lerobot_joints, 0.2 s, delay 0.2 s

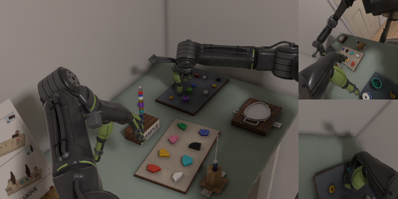R joints 67 47 -67 71 37 -82 79, 608 -434 7, 1 1 -100, 56 -83 0, 12, tips 17 27 106, 17 66 107, 6 43 74, -10 40 66, -22 39 59. L joints 89 24 -72 68 118 -93 -65, 499 61 172, -2 0 -100, 42 91 -1, 96, tips 15 12 123, 21 -106 124, 4 -106 125, -13 -107 122, -28 -104 102. Torso joints 332. Base. Camera 65 609 789, 44 -69 -57, -86 -52 -3
{"right_j1.pos": 66.8, "right_j2.pos": 47.5, "right_j3.pos": -66.6, "right_j4.pos": 71.1, "right_j5.pos": 37.5, "right_j6.pos": -81.7, "right_j7.pos": 79.1, "right_grip.pos": 13, "right_thumb_x.pos": 17.0, "right_thumb_y.pos": 27.0, "right_thumb_z.pos": 106.0, "right_index_x.pos": 17.5, "right_index_y.pos": 65.8, "right_index_z.pos": 106.9, "right_middle_x.pos": 6.3, "right_middle_y.pos": 43.3, "right_middle_z.pos": 74.1, "right_ring_x.pos": -9.8, "right_ring_y.pos": 40.1, "right_ring_z.pos": 66.4, "right_little_x.pos": -21.5, "right_little_y.pos": 39.1, "right_little_z.pos": 59.3, "left_j1.pos": 88.7, "left_j2.pos": 23.6, "left_j3.pos": -71.5, "left_j4.pos": 67.9, "left_j5.pos": 117.5, "left_j6.pos": -92.8, "left_j7.pos": -65.4, "left_grip.pos": 100, "left_thumb_x.pos": 15.1, "left_thumb_y.pos": 12.0, "left_thumb_z.pos": 123.1, "left_index_x.pos": 21.1, "left_index_y.pos": -105.7, "left_index_z.pos": 124.2, "left_middle_x.pos": 4.0, "left_middle_y.pos": -106.2, "left_middle_z.pos": 125.3, "left_ring_x.pos": -12.5, "left_ring_y.pos": -106.9, "left_ring_z.pos": 121.6, "left_little_x.pos": -28.1, "left_little_y.pos": -104.4, "left_little_z.pos": 102.2, "t1.pos": 331.6, "forward.pos": 0.0, "left.pos": 0.0, "turn_left.pos": 0.0}

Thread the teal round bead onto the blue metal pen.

{"right_j1.pos": 67.1, "right_j2.pos": 47.8, "right_j3.pos": -66.4, "right_j4.pos": 71.7, "right_j5.pos": 37.9, "right_j6.pos": -82.4, "right_j7.pos": 78.8, "right_grip.pos": 13, "right_thumb_x.pos": 16.7, "right_thumb_y.pos": 27.9, "right_thumb_z.pos": 106.8, "right_index_x.pos": 16.6, "right_index_y.pos": 66.9, "right_index_z.pos": 108.7, "right_middle_x.pos": 6.2, "right_middle_y.pos": 43.4, "right_middle_z.pos": 73.6, "right_ring_x.pos": -9.9, "right_ring_y.pos": 40.9, "right_ring_z.pos": 66.0, "right_little_x.pos": -21.3, "right_little_y.pos": 38.6, "right_little_z.pos": 59.7, "left_j1.pos": 88.7, "left_j2.pos": 23.6, "left_j3.pos": -71.5, "left_j4.pos": 68.1, "left_j5.pos": 117.5, "left_j6.pos": -92.8, "left_j7.pos": -65.3, "left_grip.pos": 100, "left_thumb_x.pos": 15.1, "left_thumb_y.pos": 12.0, "left_thumb_z.pos": 123.1, "left_index_x.pos": 21.1, "left_index_y.pos": -105.7, "left_index_z.pos": 124.2, "left_middle_x.pos": 4.0, "left_middle_y.pos": -106.2, "left_middle_z.pos": 125.3, "left_ring_x.pos": -12.5, "left_ring_y.pos": -106.9, "left_ring_z.pos": 121.6, "left_little_x.pos": -28.1, "left_little_y.pos": -104.4, "left_little_z.pos": 102.2, "t1.pos": 331.6, "forward.pos": 0.1, "left.pos": 0.1, "turn_left.pos": 0.0}
